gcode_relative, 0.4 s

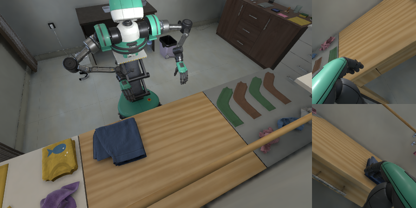R 456 -148 869, 45 7 -89, 89 1 45, 96, tips 15 -13 123, 21 105 124, 4 106 125, -13 107 122, -28 104 102. L 463 257 906, 7 -10 -99, -100 0 -7, 96, tips 15 12 123, 21 -106 124, 3 -106 125, -12 -107 121, -28 -104 102. Base. Camera 1197 -286 1738, -55 26 -80, 41 91 1

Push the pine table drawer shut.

T1 G91 G1 X-3.6 Y-31.7 Z24.1 A0.7 B12.4 C0.1 S96.0
